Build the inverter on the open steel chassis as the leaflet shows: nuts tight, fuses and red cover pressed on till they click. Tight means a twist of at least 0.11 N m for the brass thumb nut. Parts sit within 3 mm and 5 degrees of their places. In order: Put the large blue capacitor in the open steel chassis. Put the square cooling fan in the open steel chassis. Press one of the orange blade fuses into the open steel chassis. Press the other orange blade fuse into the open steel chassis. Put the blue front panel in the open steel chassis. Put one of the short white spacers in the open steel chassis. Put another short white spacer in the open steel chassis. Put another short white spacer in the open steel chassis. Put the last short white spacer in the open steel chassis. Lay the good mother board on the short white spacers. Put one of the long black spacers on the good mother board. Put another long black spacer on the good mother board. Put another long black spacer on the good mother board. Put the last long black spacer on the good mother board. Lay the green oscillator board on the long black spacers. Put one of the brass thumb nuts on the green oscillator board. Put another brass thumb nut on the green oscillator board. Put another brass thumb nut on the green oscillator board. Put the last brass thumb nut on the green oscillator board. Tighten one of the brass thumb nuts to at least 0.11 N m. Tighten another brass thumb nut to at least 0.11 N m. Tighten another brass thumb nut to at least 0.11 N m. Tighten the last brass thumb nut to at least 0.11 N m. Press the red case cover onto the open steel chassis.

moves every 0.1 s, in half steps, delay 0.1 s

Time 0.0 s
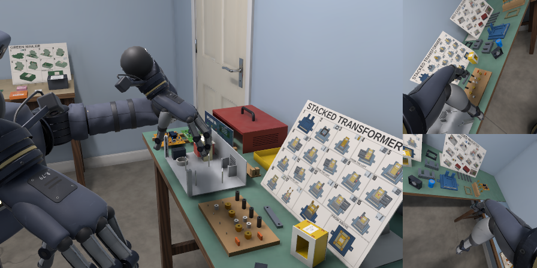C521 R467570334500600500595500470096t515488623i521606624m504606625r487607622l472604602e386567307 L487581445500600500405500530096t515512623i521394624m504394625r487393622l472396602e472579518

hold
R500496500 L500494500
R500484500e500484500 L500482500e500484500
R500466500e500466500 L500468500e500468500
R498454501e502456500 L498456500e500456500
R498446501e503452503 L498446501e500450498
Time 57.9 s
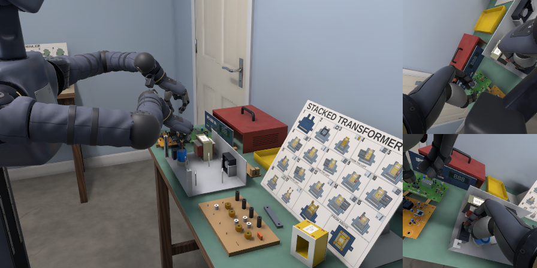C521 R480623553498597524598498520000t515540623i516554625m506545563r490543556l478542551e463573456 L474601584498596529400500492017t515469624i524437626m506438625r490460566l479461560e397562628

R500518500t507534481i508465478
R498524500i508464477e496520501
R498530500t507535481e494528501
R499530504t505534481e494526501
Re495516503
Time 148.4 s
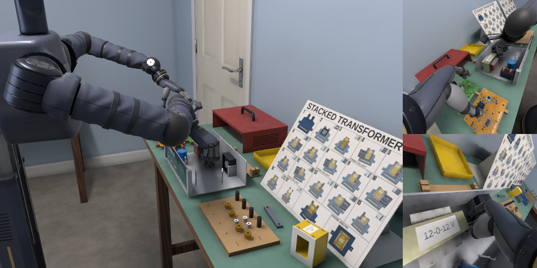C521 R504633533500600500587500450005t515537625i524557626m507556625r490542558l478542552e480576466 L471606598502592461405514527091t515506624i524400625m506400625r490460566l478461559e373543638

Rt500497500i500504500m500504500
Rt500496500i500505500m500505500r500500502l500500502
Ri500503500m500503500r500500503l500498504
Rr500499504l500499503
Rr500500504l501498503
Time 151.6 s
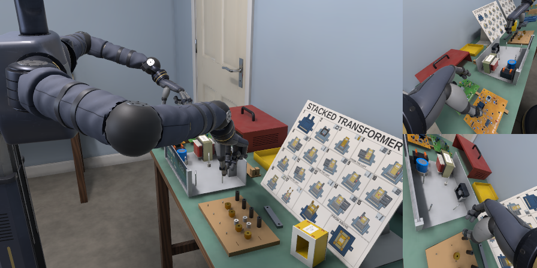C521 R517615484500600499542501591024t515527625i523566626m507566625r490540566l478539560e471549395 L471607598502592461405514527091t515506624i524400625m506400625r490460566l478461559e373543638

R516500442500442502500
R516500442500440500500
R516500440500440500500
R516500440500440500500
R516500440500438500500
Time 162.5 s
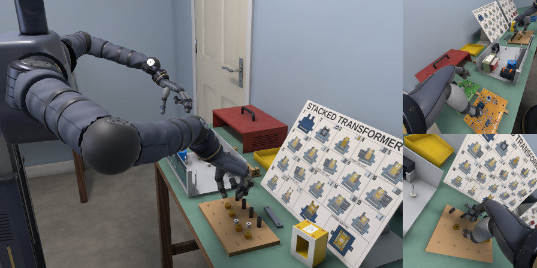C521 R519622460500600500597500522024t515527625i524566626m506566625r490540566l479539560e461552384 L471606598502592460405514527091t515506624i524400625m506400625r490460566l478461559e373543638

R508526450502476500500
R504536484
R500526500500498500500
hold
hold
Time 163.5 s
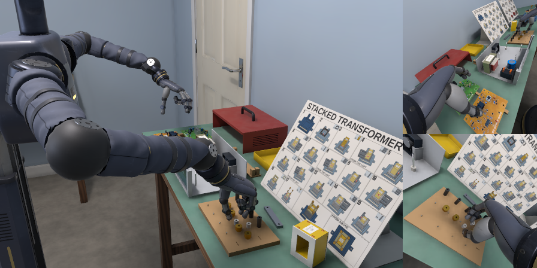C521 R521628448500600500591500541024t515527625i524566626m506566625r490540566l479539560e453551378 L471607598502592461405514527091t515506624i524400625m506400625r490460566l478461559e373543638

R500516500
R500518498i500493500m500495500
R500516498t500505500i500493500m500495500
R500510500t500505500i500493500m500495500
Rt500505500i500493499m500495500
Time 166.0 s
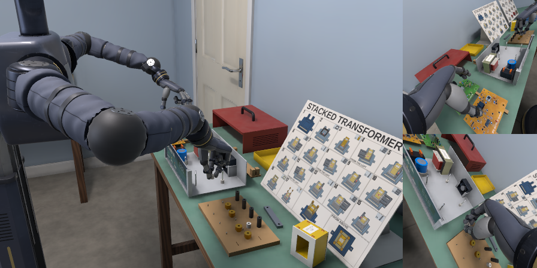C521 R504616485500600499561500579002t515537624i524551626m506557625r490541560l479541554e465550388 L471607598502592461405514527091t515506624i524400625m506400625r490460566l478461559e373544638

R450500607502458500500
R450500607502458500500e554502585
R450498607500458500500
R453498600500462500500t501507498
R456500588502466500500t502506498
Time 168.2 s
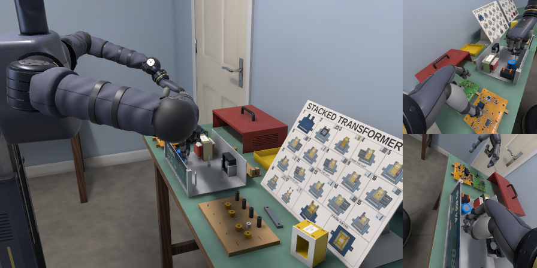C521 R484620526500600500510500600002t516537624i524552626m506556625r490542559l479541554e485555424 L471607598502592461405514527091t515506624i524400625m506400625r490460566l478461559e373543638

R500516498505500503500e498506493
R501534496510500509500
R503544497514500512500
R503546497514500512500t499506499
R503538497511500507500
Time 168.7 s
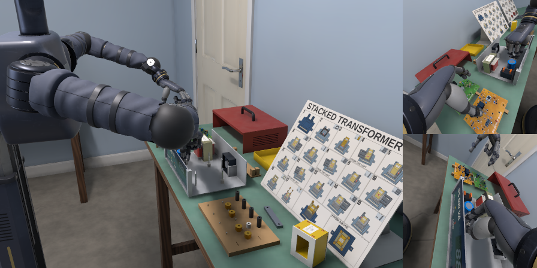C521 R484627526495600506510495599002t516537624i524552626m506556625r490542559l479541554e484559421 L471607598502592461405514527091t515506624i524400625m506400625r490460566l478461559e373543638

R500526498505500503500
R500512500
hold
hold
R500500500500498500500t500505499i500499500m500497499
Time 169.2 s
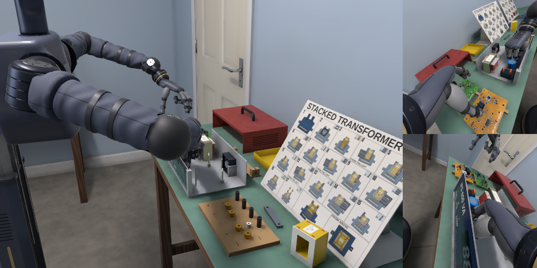C521 R484633526491599511510490599003t515537625i524552626m506557625r490542559l479541554e483564420 L471606598502592461405514527091t515506624i524400625m506400625r490460566l478461559e373543638

R500500500502496500500t500502500m500499500
Rt500499500i500501500m500501500
Rt500498500i500502500m500502500
Rt500497500i500504500m500503500
Rt500496500i500505500m500504500
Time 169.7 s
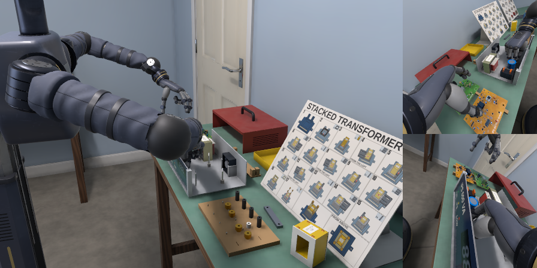C521 R484633526491599512508489599005t515535625i524553626m506558626r490542559l479541554e483564420 L471607598502592461405514527091t515506624i524400625m506400625r490460566l478461559e373543638

Rt500496499i500508499m500504499r500500502l500500502
Rt500498499m500502499r500500503l500500503
Rr500501503
R498496500t500497500i500504500m500503500r500500502
R498478500t500496500i499505500m500504500r500500502l500500501
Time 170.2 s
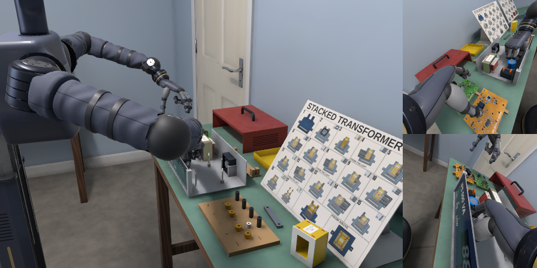C521 R484633526490599512508489599016t515531624i524562625m507562625r490542562l478541557e483564420 L471607598502592461405514527091t515506624i524400625m506400625r490460566l478461559e373543638

R500454498
R507426489498498500500r500500502l500499501e504454482
R515410473498494500500r500499501e501440471
R536436437499488498500r500499501e484458445
R554474404497482497500r500499501l501500501e470488429
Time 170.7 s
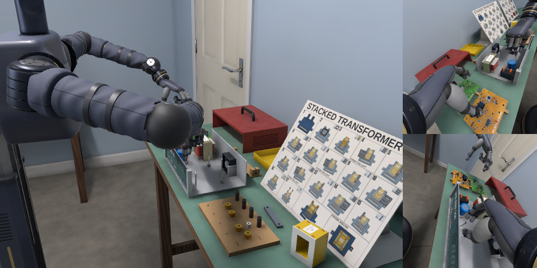C521 R486618523491599511506490599024t515528624i523567625m507566625r490541565l478540558e483555416 L471606598502592460405514527091t515506624i524400625m506400625r490460566l478461559e373543638

R562496389497480497500e463502430
R562502387497480495500l501500501
R562502387495480495500l500499501
R562500389495480495500
R564500390495480495500
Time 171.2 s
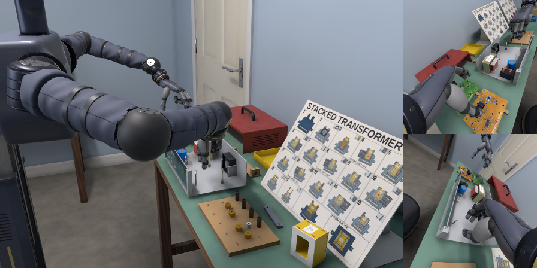C521 R502614493494600506488493599024t515527624i523567625m507566625r490540566l479539559e473554399 L471606598502592461405514527091t515506624i524400625m506400625r490460566l478461559e373543638

R564502390495478497500e484494480
R562502389495478497500e491490487
R562500389495480495500e494496492
R562500389495480495500e503498503
R558508395495480495500e508500510
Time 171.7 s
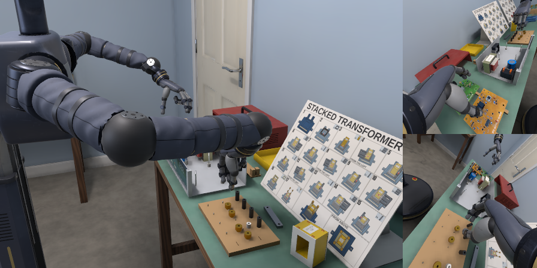C521 R519614462497600502469497595024t515527624i523567625m507566625r490540566l478539560e469553393 L471607598502592461405514527091t515506624i524400625m506400625r490460566l478461559e373543638

R545536424497486495500e512512517
R526562459497492497500e513522522
R510564484
R503550497
R500526500
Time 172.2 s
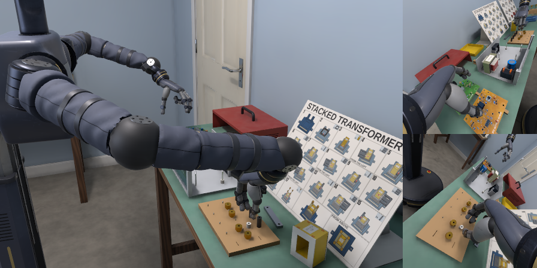C521 R528625445500600500459500591024t515527624i523567625m507566625r490540566l478539560e472557397 L471606598502592461405514527091t515506624i524400625m506400625r490460566l478461559e373543638

hold
hold
hold
R500502500
hold
hold
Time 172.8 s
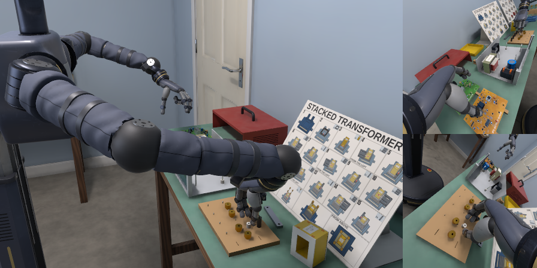C521 R529628445500600500459500591024t515527624i523567625m507566625r490540566l478539560e472559398 L471607598502592461405514527091t515506624i524400625m506400625r490460566l478461559e373543638

hold
R498506500t500505500i500497500m500495500
R498514500
R500518500i500497500m500495500
R502516500t500504500i500497500m500495500
Rt500504500i500497500m500495500
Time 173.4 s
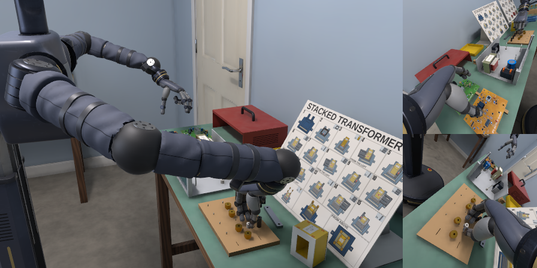C521 R528631445500600500459500591016t515532624i523564625m507561625r490540566l478539560e472560398 L471606598502592461405514527091t515506624i524400625m506400625r490460566l478461559e373543638

R500502500t500504500i500497500m500495500
Rt500504500i500497500m500495500
Rt500504500i500497500m500495500
Rt500504500i500496500m500495500
Rt500502499i500500499m500499499
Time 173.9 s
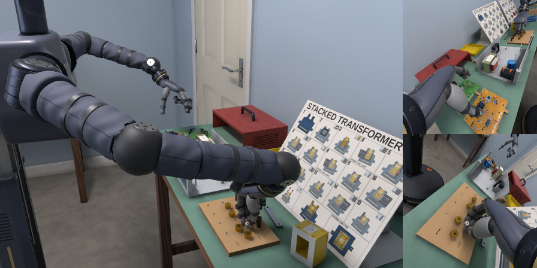C521 R529632445500600500459500591005t515537625i523560625m507554625r490540566l478539560e472560399 L471606598502592461405514527091t515506624i524400625m506400625r490460566l478461559e373543638

Rt500506497i500498499m499499498r500500498l500501498
Rt501507497r500500497l501500497
R500498500i499496499r500500497l501501497
R500488500t501504499m500499500r500500497l501501497
R498476500t501502500r500500497
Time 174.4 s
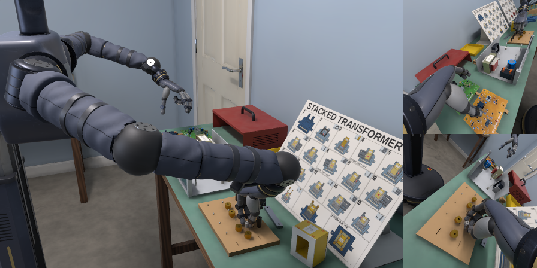C521 R529632445500600500459500591001t515540623i524561625m506552624r490540563l479539557e472560399 L471607598502592461405514527091t515506624i524400625m506400625r490460566l478461559e373543638

R497466503t501501500i499496499l500500498
R493460511r500501498
R474464539500504502500i500497499m500501500r500501499e492478484
R455472569500506502500
R444480589500508500500
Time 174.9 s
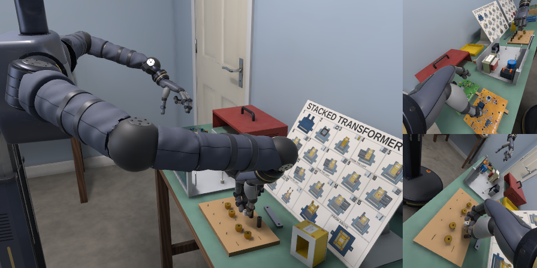C521 R526623449500600500460500592002t515538624i523560625m506551624r490541560l479540554e471556396 L471607598502592461405514527091t515506624i524400625m506400625r490460566l478461559e373543638

R439486599502510500500
R437488598502510500500e503494503
R437488598502508500500e510494511
R435488600502508500500t501503499m500499500e514498518
R435490598500510500500e521494526
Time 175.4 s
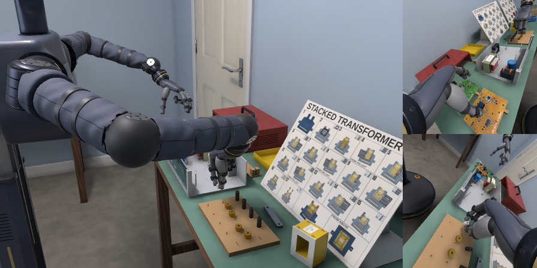C521 R510619475500600500468500595002t515538624i524560625m506552624r490541560l479540554e471554395 L471606598502592461405514527091t515506624i524400625m506400625r490460566l478461559e373543638

R441488593500510500500
R447490584502508500500r500500501
R461500559
R478510532500502500500
R491510512
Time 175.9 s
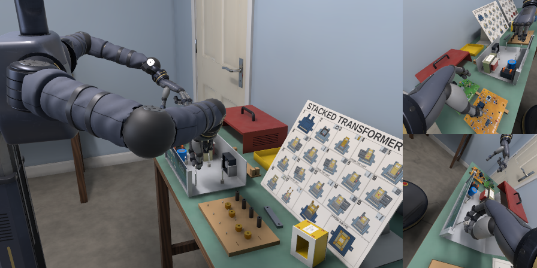C521 R495617498500600500474500597002t515538624i524560625m506551624r490541560l479540554e477554403 L471607598502592460405514527091t515506624i524400625m506400625r490460566l478461559e373544638

hold
R500500500502500500500
hold
hold
hold
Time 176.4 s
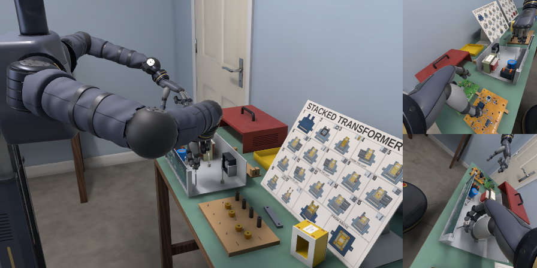C521 R494618500500600500475500597002t515538624i524560625m506551624r490541560l479540554e477555404 L471606598502592461405514527091t515506624i524400625m506400625r490460566l478461559e373544638

hold
R503502497504500501500
R505502495507500504500
R505504495507500504500
R503508497503500503500
R502508499
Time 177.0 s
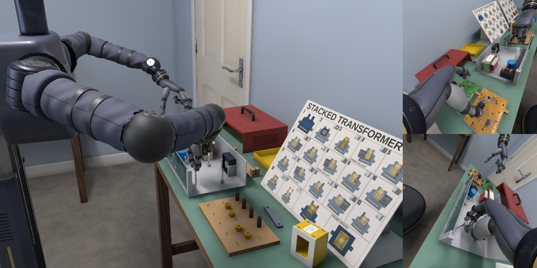C521 R494619499498600504475495597002t515538624i524560625m506551624r490541560l479540554e476556403 L471606598502592461405514527091t515506624i524400625m506400625r490460566l478461559e373544638

R500506500
R500504500
hold
R500500500
hold
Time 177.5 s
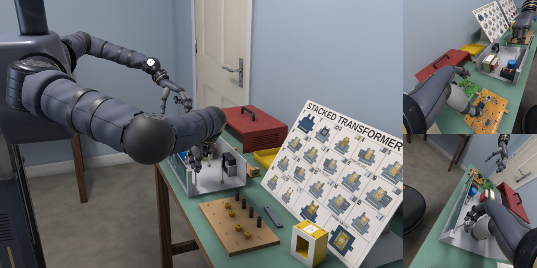C521 R495620499497600504475495597002t515538624i524560625m506551624r490541560l479540554e476557403 L471606598502592461405514527091t515506624i524400625m506400625r490460566l478461559e373544638

R500502500
R500516500
R500532500
R498542500e501514506
R498546500e501512506
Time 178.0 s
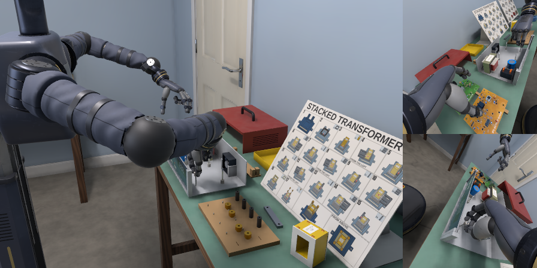C521 R495625499497600504475495597002t515538624i524560625m506551624r490541560l479540554e476559404 L471606598502592461405514527091t515506624i524400625m506400625r490460566l478461559e373544638

R500538500
R500524500 L500500500
R500512500
hold
hold
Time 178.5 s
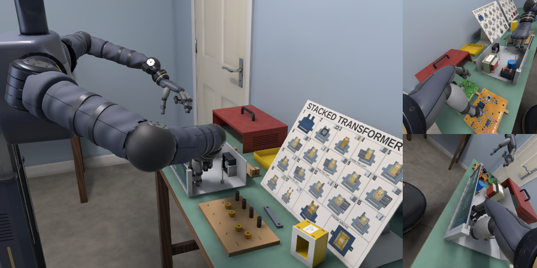C521 R495633499497600504475495597002t515538624i524560625m506551624r490541560l479540554e476562405 L471606598502592461405514527091t515506624i524400625m506400625r490460566l478461559e373543638

R500500500500498500500t501502500i499498500
Rt500501500i500499500
R500500500502498500500t500499500i500501500m500501500
Rt500498500i500502500m500503500
Rt500497500i500503500m500504500
Rt500497500i500503500
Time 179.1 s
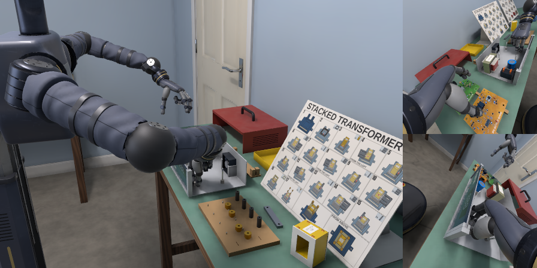C521 R495633500497600505474494596005t515537624i524561625m506552624r490541560l479540554e476563405 L471606598502592461405514527091t515506624i524400625m506400625r490460566l478461559e373543638

Rt500497500i500501500m500507501r500500502l500500502
Rt500497500i500498500l500500503
R498496500i500498500m500505501
R498480500r500500502l500500502 L498504500504494501500
R500462500l500500502 L498508500508486500500
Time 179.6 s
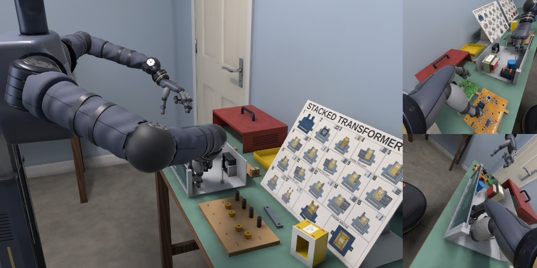C521 R495632500497600505474494596013t515533624i524562625m506560625r490541562l478540557e476562405 L471606598502592461405514527091t515506624i524400625m506400625r490460566l478461559e373543638

R500438498t500499500r499500502 L496510501513478499500
R500420498r499500502 L494514501516472500500
R504422491500504502500l501499501 L493514496516472500500
R511436478501508504500r500499501e491468477 L491514496516472500500
R517444471502512507500e486470472 L489516495518470500500
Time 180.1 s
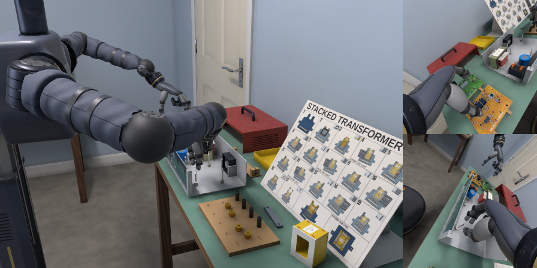C521 R495615499497600505475494597015t515532624i524562625m506561625r490541565l478540559e475556402 L470610598509596473401511508091t515506624i524400625m506400625r490460566l478461559e370544638

R522456458506518510500 L484516490520468501500
R534478434507526514500 L477518484521464499500
R545494416508534516500 L472522481523462497500
R550500403510538519500 L472538481521464499500
R556502396512542519500 L477556484516470500500e565514503
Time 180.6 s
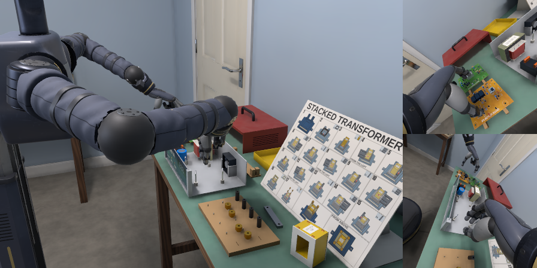C521 R503606484488599512497487599015t515532624i524562625m506561625r490540566l479539560e467552390 L464615596514599495403513479091t515506624i524400625m506400625r490460566l478461559e372545638

R556504394512544519500 L488556491511484498500e555510503
R555502398511542521500 L497544497e533510500
R547502408510536519500 L498526500
R539500423507532514500
R528500443506524510500
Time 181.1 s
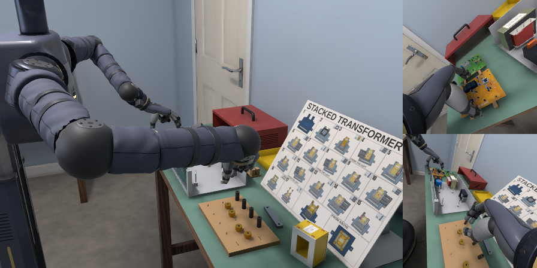C521 R517606457478593530538480590015t515532624i524562625m506561625r490540566l479539560e455552380 L461627594515599505407516467091t515506624i524400625m506400625r490460566l478461559e383548638

R519502465504514507500
R510502484
R503500497500502500500
hold
hold
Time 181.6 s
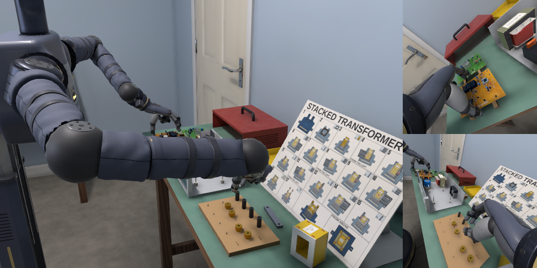C521 R521606448477591536550479584015t515532624i524562625m506561625r490540566l479539560e452552378 L461627594515599505407516467091t515506624i524400625m506400625r490460566l478461559e383548638

L500500500
hold
hold
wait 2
L500502500500498500500
hold
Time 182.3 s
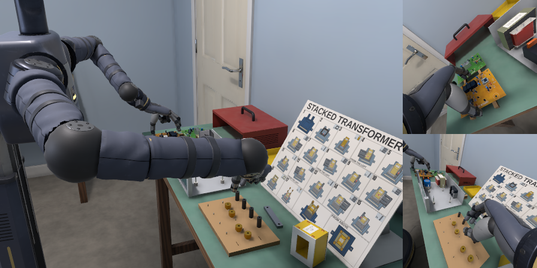C521 R521606448478591536550479584015t515532624i524562625m506561625r490540566l479539560e452552378 L461628594515599505407516467091t515506624i524400625m506400625r490460566l478461559e383548638

L500500500
hold
hold
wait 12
L498510500
L498522500500502502500
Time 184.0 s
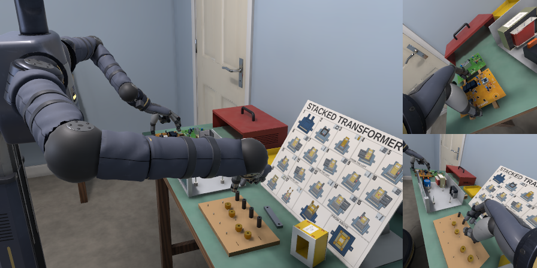C521 R521606448478591536550479584015t515532624i524562625m506561625r490540566l479539560e452552378 L461628594515599505407516466091t515506624i524400625m506400625r490460566l478461559e383548638

L500524500
L500520500
L500512500
hold
hold
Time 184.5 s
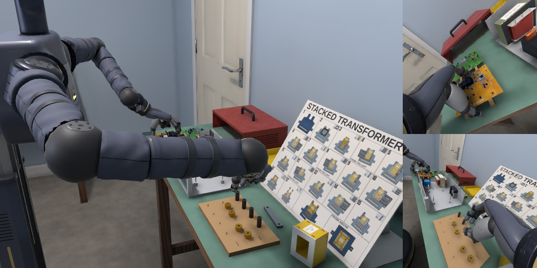C521 R521606448478591536550479584015t515532624i524562625m506561625r490540566l479539560e452552378 L461633594514599505407515467091t515506624i524400625m506400625r490460566l478461559e385550638

Lt500494500i500505500m500505500
Lt500493500i500511500m500506500
Lt500494500i500505500m500506500
Lt500495500i500505500m500506500
Li500501500m500501500
Lt501491501i500504500m500502500r500500499l501499499
Lt501487501i500506500m500504500r500500497l501500497
Lt501486501i499507501m500506500l501500497
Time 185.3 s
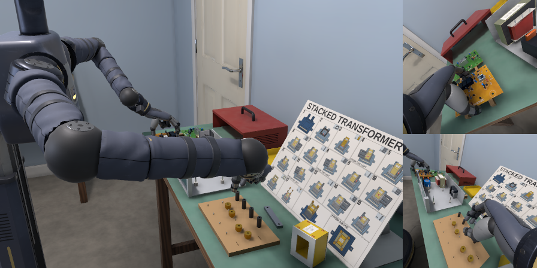C521 R521606448478591536550479584015t515532624i524562625m506561625r490540566l479539560e452552378 L461633594514599505407515467077t515499624i524407625m506407625r490460566l479461559e385550638

Li499508500m500507500r500500497l501500497
Lr500500497l501499497
Lt500486500
Li500508501r500500497l500500498
Ll500500498
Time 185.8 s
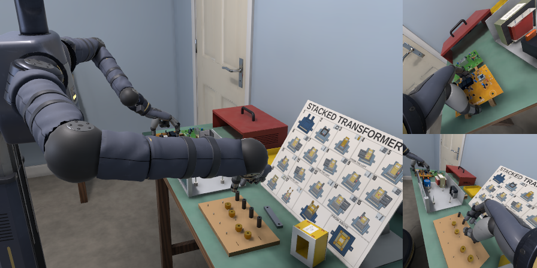C521 R521606448478591536550479584015t515532624i524562625m506561625r490540566l479539560e452552378 L461633594514599505407515467076t515499624i524408625m506408625r490460561l479460554e385550638

Rt500496500i500505500m501505500 L498496500r500499497l500500498
L500480500
Rm500504500 L500456500
Ri500501500 L500426500r500499499l500499499
L507404496
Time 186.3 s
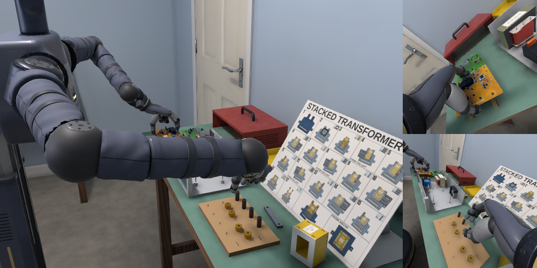C521 R521606448478591536550479584023t515528624i524566625m506566625r490540566l479539560e452552378 L461626594514599505407515467076t515499624i524408625m506408625r490459557l479460552e383548638

L539414476
L570440455500500500500r499499499l500499499e597476497
L595472440e638478482
L606492435e646490467
Re502492500 L605498433e634494454
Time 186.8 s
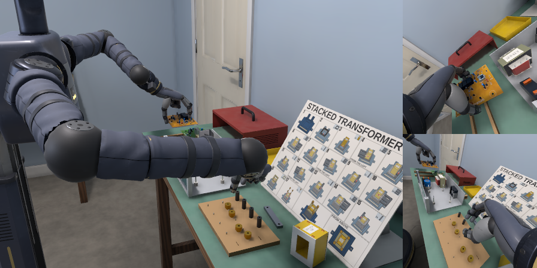C521 R521606448478591536550479584023t515528624i524566625m506566625r490540566l479539560e452552378 L478610583514599505407515467076t514499624i524408625m506408625r490458556l478459551e397542636

L599498431e624498446
L587498420e616500435
L576498407e608506427
L552498393e597506422
L524500382e587508420
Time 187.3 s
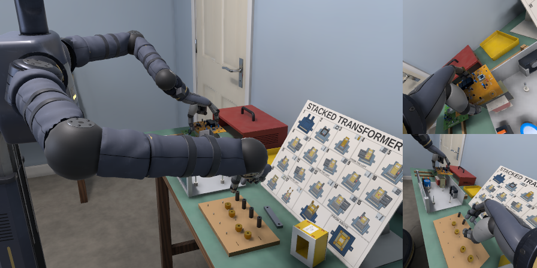C521 R521606448478591536550479584024t515528624i524566625m506566625r490540566l479539560e452551378 L502610561514599505407514467076t514499624i524408625m506408625r490458556l478458551e431542620

L498498378t502486501e576512415
L482498378e565516417
L476498379e561512410
L477502383e553512406
L481516401e539524413
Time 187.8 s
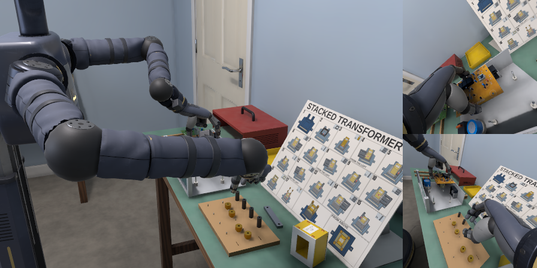C521 R521607448478591536550479584024t515528624i524566625m506566625r490540566l479539560e452552378 L500610527514599505407515467076t516499624i524408625m506408625r490458556l478458551e451545596

L486532423e527528430
L491542461498502500500e512532460
L497540489e502524490
L500522502
L500508502t500486500m500505500
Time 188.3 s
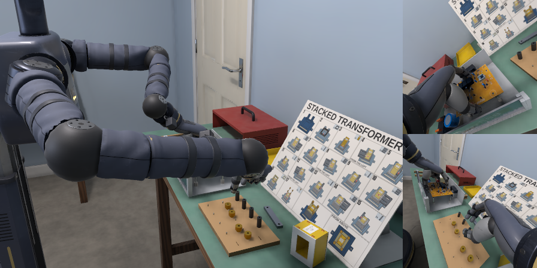C521 R521606448478591536550479584024t515528624i524566625m506566625r490540566l479539560e452551378 L497619514514599505406515468076t516499625i524408625m506408625r490458556l478458551e458552581

hold
hold
hold
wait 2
L498504500503498503500
L498510500505498505500
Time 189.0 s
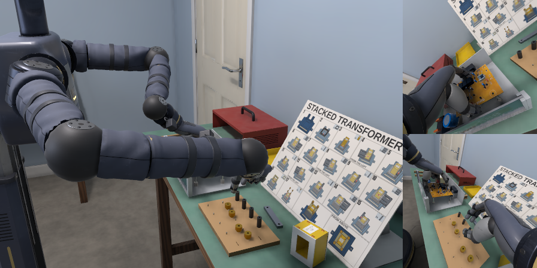C521 R521606448478591536550479584024t515528624i524566625m506566625r490540566l479539560e452552378 L497619514514599504406515468076t515499624i524408625m506408625r490458556l478458551e458552581

L500510500
L501510502
L500508502
L500508500
hold
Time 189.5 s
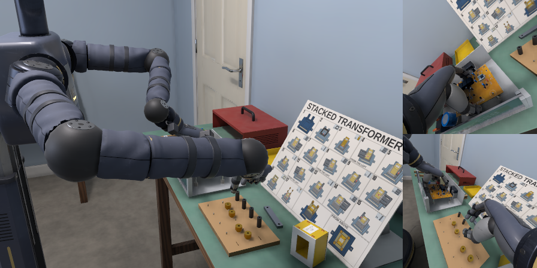C521 R521606448478591536550479584024t515528624i524566625m506566625r490540566l479539560e452552378 L497622514512599507406513467076t515499624i524408625m506408625r490458556l478458551e458554579

hold
hold
hold
L498512500
L498524500
